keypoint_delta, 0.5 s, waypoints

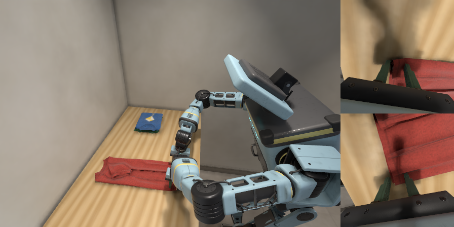R 51 852 759, -11 99 -6, -98 -10 15, 36. L 28 853 603, -10 99 7, -97 -12 20, 36. Base. Camera 1650, 0 54 84, 100 -1 0

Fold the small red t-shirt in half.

R499504500500500500500500501 L499504500
